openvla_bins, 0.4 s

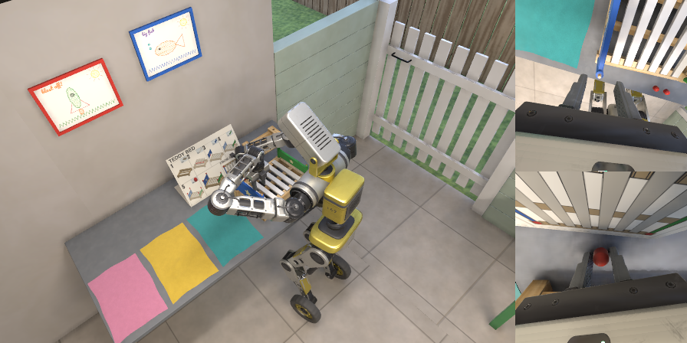R -76 36 2106, 8 66 75, 54 -66 52, 29. L 7 63 1728, 8 66 75, 72 -55 42, 45. Base. Camera 1606, -7 -66 -75

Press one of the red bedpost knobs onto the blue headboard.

128 125 125 128 128 128 1 128 128 128 128 128 128 103 128 128 128
